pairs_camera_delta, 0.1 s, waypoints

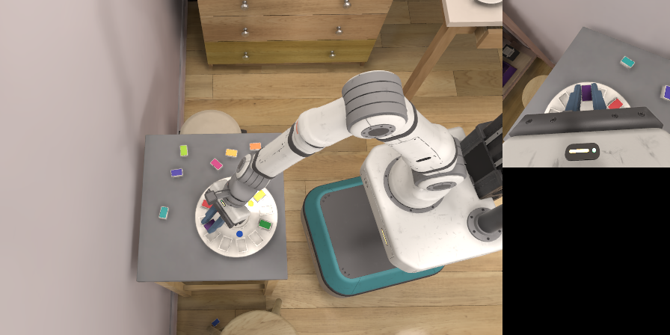R -108 147 1220, -52 61 59, -57 -77 29, 19. Base. Camera 2072, 0 -33 -95

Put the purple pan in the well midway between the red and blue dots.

position x=+4 y=+21 z=+12 rotation rx=-0.5 ry=-3.6 rz=-3.8 grip=-5
